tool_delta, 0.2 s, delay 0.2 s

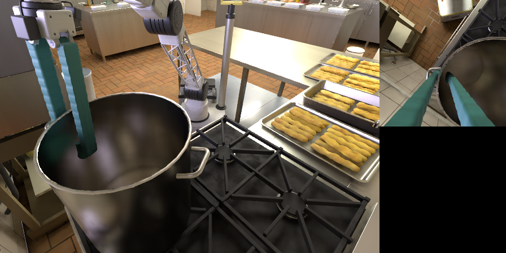R -293 366 382, -10 99 -11, 94 5 -35, 26. Camera 589, -1 63 78, 100 1 0

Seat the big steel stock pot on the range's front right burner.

R506496414500476500500
